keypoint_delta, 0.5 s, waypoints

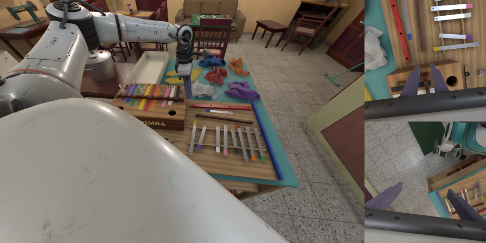R 393 85 -115, 0 100 0, -74 0 67, 128. L 34 400 497, 13 99 -3, -14 -1 -99, 30. Base. Head 42 52. Camera 581, 0 78 62, 100 0 0

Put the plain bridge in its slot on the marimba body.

R500500500500500500500500500 L675533476525496496529495495 E499500
